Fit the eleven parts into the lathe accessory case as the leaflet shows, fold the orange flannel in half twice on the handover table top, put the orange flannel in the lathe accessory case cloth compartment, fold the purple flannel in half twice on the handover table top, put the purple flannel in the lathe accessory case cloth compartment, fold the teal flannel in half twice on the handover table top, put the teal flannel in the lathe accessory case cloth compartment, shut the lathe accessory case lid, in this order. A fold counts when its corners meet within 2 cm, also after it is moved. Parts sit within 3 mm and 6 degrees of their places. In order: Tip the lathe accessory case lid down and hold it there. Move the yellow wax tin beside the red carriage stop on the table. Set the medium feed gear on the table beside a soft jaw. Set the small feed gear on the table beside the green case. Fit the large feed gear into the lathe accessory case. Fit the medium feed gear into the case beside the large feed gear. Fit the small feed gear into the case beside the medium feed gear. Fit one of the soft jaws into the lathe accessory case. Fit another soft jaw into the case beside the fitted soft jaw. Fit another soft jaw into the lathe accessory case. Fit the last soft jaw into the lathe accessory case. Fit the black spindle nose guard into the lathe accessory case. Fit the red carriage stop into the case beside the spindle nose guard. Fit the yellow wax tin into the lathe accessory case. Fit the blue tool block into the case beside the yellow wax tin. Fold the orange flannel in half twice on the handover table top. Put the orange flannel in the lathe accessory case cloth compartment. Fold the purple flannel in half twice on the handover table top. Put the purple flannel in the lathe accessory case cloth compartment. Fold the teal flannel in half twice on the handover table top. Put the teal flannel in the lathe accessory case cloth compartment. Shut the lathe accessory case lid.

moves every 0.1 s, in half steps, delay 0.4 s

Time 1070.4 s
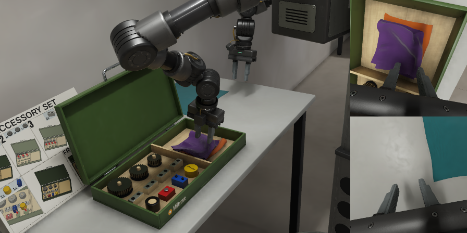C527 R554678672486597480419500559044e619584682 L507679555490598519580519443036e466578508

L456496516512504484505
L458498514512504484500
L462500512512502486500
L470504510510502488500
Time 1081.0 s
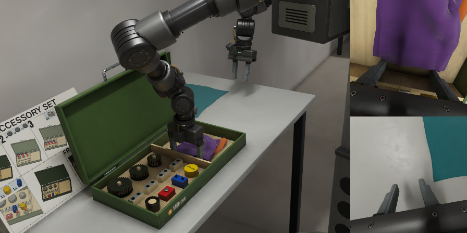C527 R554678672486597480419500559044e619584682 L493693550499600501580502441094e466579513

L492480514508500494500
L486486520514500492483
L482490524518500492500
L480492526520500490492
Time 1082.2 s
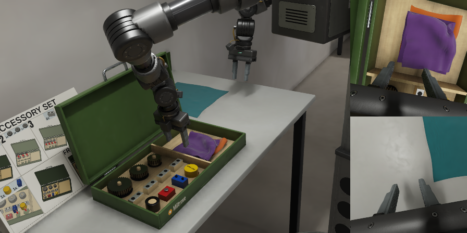C527 R554678672486597480419500559044e619584682 L486682559512597522581504441059e465570501

L500502502494514504496
L498504502490528508492
L498504504486534510500e488494548
L498504502486534510496
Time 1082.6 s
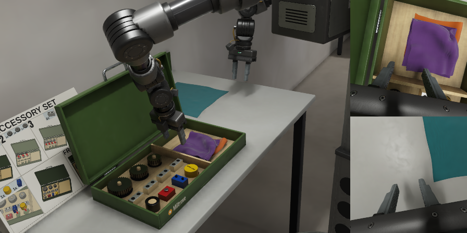C527 R554678672486597480419500559044e619584682 L484681561514595528581505441059e465570500

L498504504486536512500
L498506500486536514496
L498504500488536514500
L498504500490534514496
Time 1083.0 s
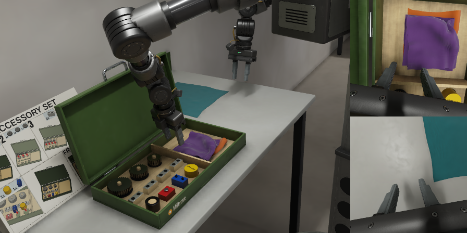C527 R554678672486597480419500559044e619584682 L484682562513597518568504427048e464570505

L498504502490534516500
L498504502490536516496
L498504502492536516500
L498504502494536516496
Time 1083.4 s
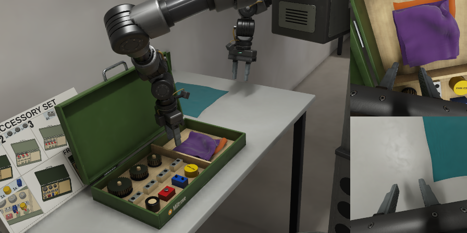C527 R554678672486597480419500559044e619584682 L483683562508599507548503412040e463570514

L498506500494532516500
L500506502496530514500
L500510500498520510500e502504522
L500512500498510506500e502506514
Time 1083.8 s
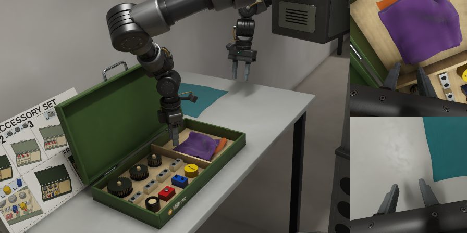C527 R554678672486597480419500559044e619584682 L483684562497600501524501403032e463571522

L498514498500504502500e502506504
L498516496
hold
L500504500
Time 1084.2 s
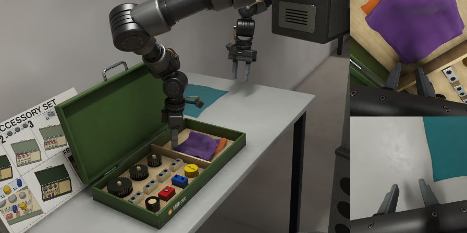C527 R554678672486597480419500559044e619584682 L482686562488599499506500400031e463572527

hold
hold
L500510500500502500500
L500518498500504500500
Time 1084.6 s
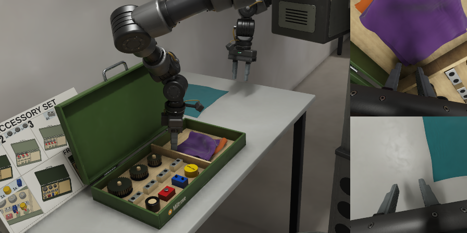C527 R554678672486597480419500559044e619584682 L482688562488599500505500400031e464573528

L500522498
L500520500
L500518500
L502514500
L500510500
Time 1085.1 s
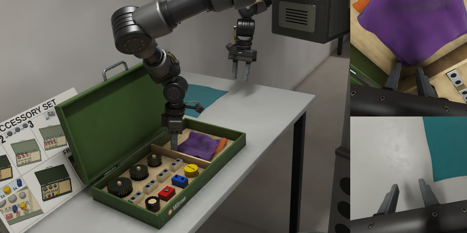C527 R554678672486597480419500559044e619584682 L482690562488599499503500400031e464575528

L500508500
L500508500
L500510500
hold
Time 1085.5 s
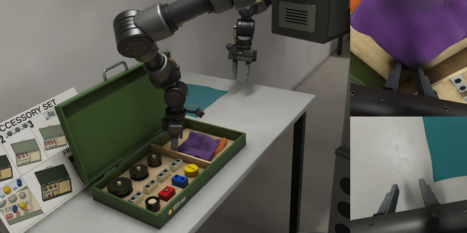C527 R554678672486597480419500559044e619584682 L482694562488599500503500400031e465577529

hold
L500508500506500500500e502510478
L500508498514500500500e502510454
L500508498512500502500e502510458
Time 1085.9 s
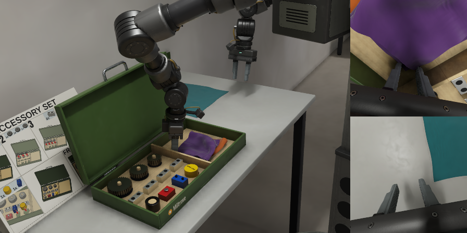C527 R554677672486597480419500559044e619584682 L482694562488599500503500400031e465578528

L500508498506500502500
hold
hold
L500506502500500498494
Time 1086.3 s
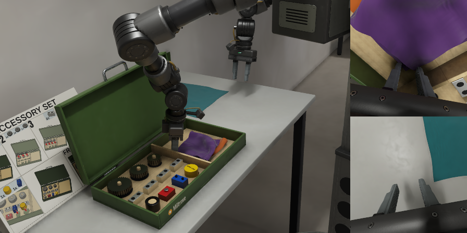C527 R554678672486597480419500559044e619584682 L482694562488599506503507400032e465578524

L500506502502500498500
L498506502502500500500
hold
hold
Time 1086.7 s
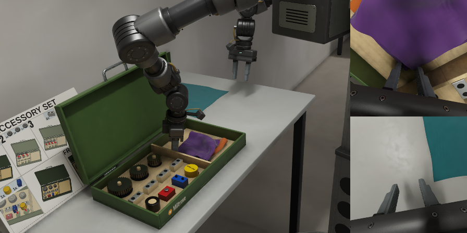C527 R554678672486597480419500559044e619584683 L482694562487599508503508400031e465579521

hold
hold
L498506500498506500497
L498506502496510500505
L498506502496514500509
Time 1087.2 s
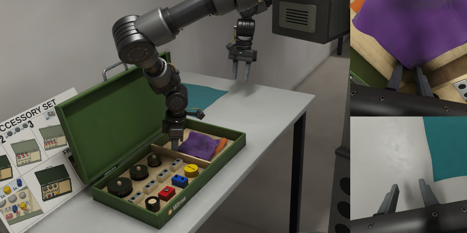C527 R554677672486597480419500559044e619584683 L482694563488599509503509400026e465579521

L496506500498514500500
hold
L498506500
hold
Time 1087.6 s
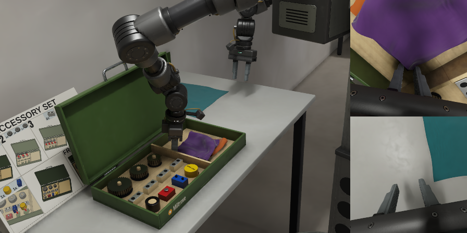C527 R554677672486597480419500559044e619584683 L482694563488599508499508400021e465579521

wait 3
L496506500500516500497
L494506502500528500500
L496506502500522502500
hold
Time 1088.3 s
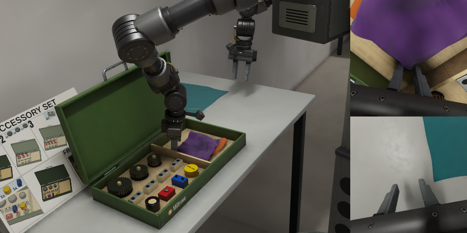C527 R554677672486597480419500559044e619584682 L482694563489599509494508401022e465578521

hold
L498506496500500500500
hold
hold
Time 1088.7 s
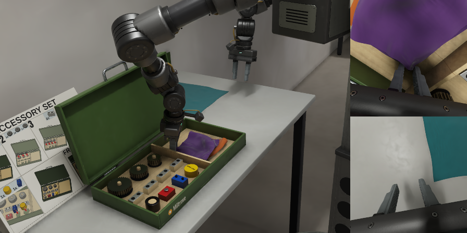C527 R554677672486597480419500559044e619584683 L481694564490599511481509402020e465578521

L498500498498500500500
L498492498498500500503
L498486498496496500500
L500478498494492502518
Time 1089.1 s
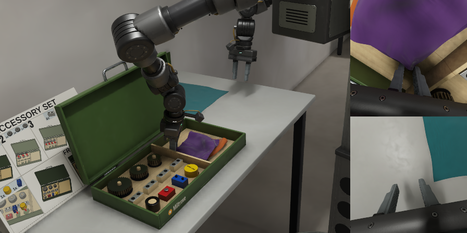C527 R554677672486597480419500559044e619584683 L481694564490599511480509402020e465578520

L500472500492488502500
L500470500490486502506
L500478500490486502500
L500486500492490502500
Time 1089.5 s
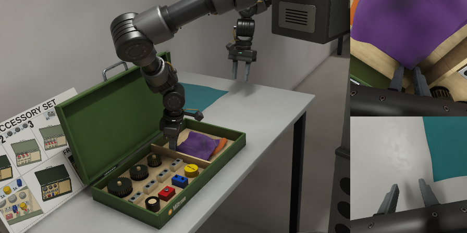C527 R554678672486597480419500559044e619584683 L481693564490599510481508402023e465577520

L500496500496494500500
hold
hold
hold
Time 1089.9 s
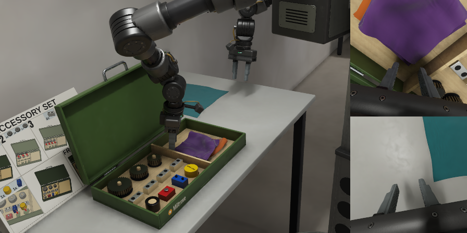C527 R554677672486597480419500559044e619584683 L481687564488599503490502400043e464574524

L502498498500486498503
L502498498500472494507
L502500496500466492500e500498500
L502500496500466492503
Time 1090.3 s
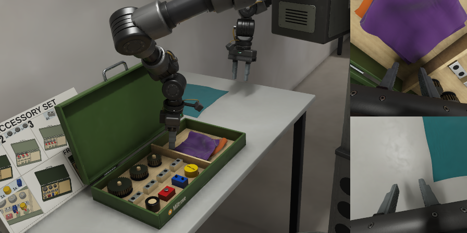C527 R554678672486597480419500559044e619584683 L481687564488599501493500400043e464574525

L504498496500464494500
L502498496502464494503
L502500496502466494500
L502500496502466494504
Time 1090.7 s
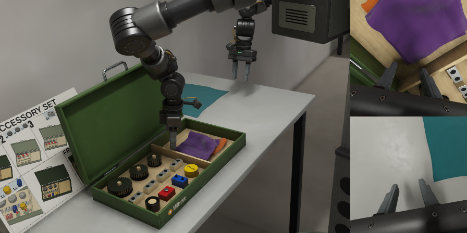C527 R554678672486597480419500559044e619584683 L481687563491600499508500400050e464574525

L502498496502464492500
L502498496504464494503
L504498496504466494500
L504500496504466494503
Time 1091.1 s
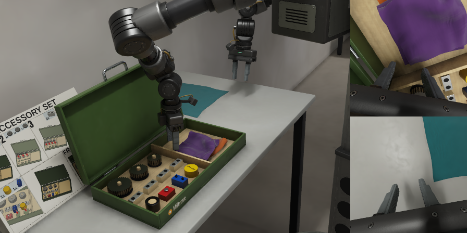C527 R554678672486597480419500559044e619584682 L482686562496600499533500405056e464574523

L502498498504466494500
L502498496504468496500
L502500498504478498500
L500500498
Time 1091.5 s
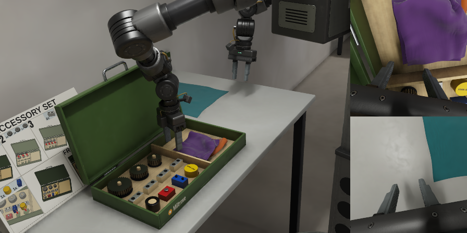C527 R554678672486597480419500559044e619584682 L482686562501600500555500417063e464575519

Le498494504
hold
hold
L510502492498496500506
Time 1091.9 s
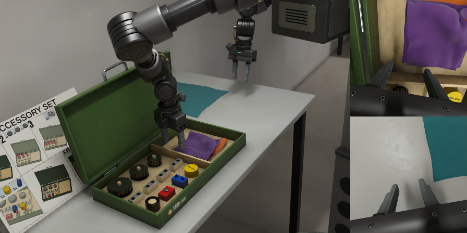C527 R554678672486597480419500559044e619584682 L482686561503600503572500430066e464575515

L518502482498492500512
L524502476498488502500
L524502474498488502511
L522502476496488502500
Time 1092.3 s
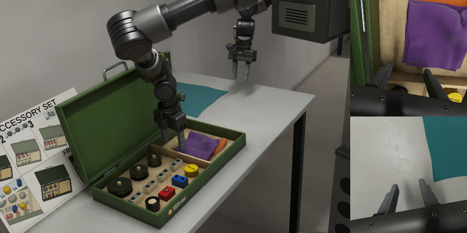C527 R554678672486597480419500559044e619584682 L482686561503600504572500431066e464574515

L522502476496488502505
L522504478496488502500
L520506478498490502500
L514510484498494502500
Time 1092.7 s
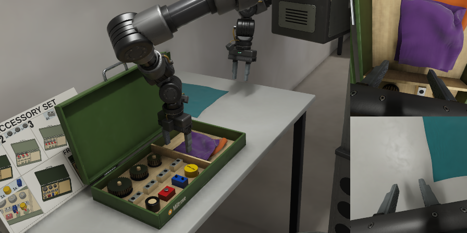C527 R554678672486597480419500559044e619584682 L487686557502600503577500436084e465575513

L510516486
L504520494500498500500
L502522496500498498500
L502520500
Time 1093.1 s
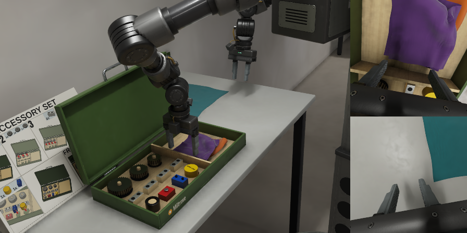C527 R554678672486597480419500559044e619584682 L491687552500600500582500443089e465577511

L500518500
L500514500
L500512500
L502510500
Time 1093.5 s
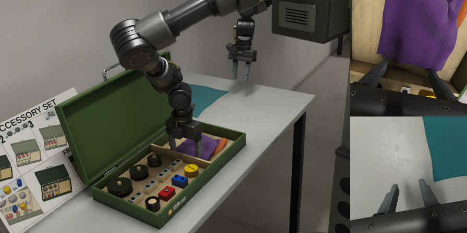C527 R554678672486597480419500559044e619584682 L492690550500600500583500444089e466579511

L500508500
L500508500
hold
L500508500
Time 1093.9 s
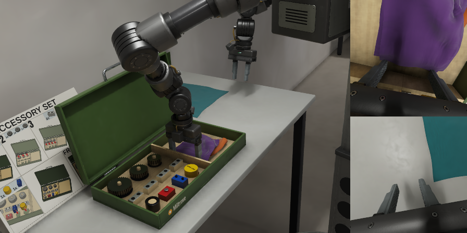C527 R554678672486597480419500559044e619584682 L492694550501600500583499444089e467581512

hold
hold
L502508498500500502504
L504508498500500502508
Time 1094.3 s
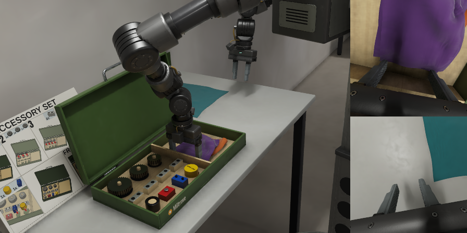C527 R554678672486597480419500559044e619584682 L492695550501600500583499444089e467581512

L504508496
L504508496500502502500
L504508496
L504508496
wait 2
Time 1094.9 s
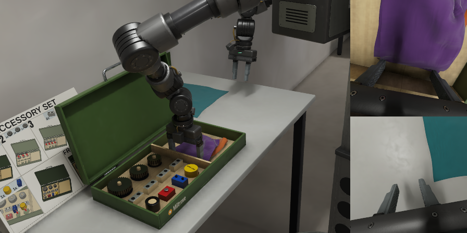C527 R554678672486597480419500559044e619584682 L492695550501600500583499444096e467582512

L504508496500500502504
L506508494500500502507
L506508494
L506508494
hold
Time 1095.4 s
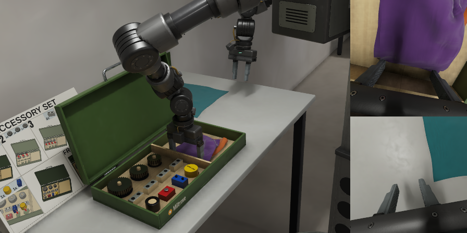C527 R554678672486597480419500559044e619584682 L493695550501600500583499444096e467582512

hold
hold
L500500496
L500490496
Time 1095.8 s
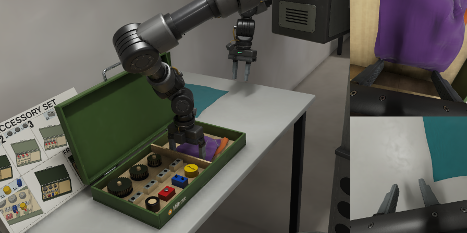C527 R554678672486597480419500559044e619584682 L494695550501600500583499444103e467582512

L498482500e494486498
L498474502e492480498
L498470502
L496472504500502500492
L488480514502506498500
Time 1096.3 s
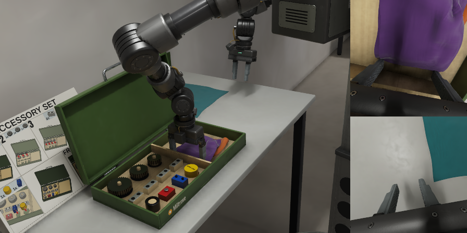C527 R554678672486597480419500559044e619584682 L494694549500600500583499444103e467581511

L482488520502508498483
L478492526502510498500
L476494528502512498492
L476494530504512498500
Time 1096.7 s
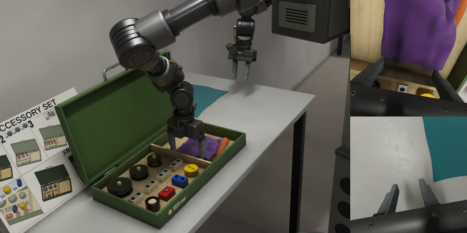C527 R554677672486597480419500559044e619584682 L493689550500600500582500443103e466578510

L476494528504512498492
L474494528502512498500
L476496526502510498500
L486498518502506498500
